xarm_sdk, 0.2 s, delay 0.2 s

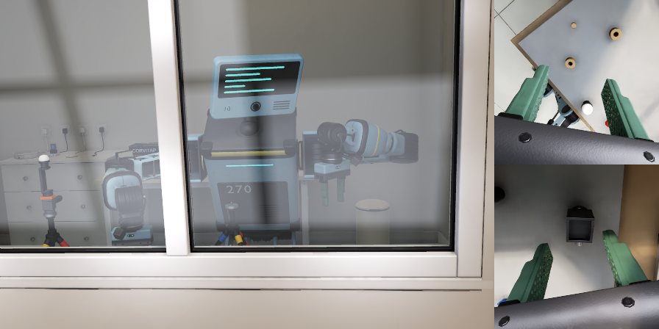R 645 -291 95, -2 0 -100, 16 -99 -1, 54. L 432 286 235, 0 0 -100, 68 -74 0, 56. Base. Camera 2051 221 643, -98 -12 -17, -11 99 -4
right.set_servo_cartesian([645.1, -290.9, 94.6, -179.7, 0.8, 9.4])
right.set_gripper_position(414)
left.set_servo_cartesian([432.0, 286.5, 235.3, -179.8, 0.0, 42.6])
left.set_gripper_position(430)
base.move(0.0, 0.0, 0.0)

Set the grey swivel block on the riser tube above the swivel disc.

right.set_servo_cartesian([649.3, -296.9, 87.1, -179.9, 0.4, 9.6])
left.set_servo_cartesian([431.9, 286.6, 235.3, -179.8, 0.1, 42.6])
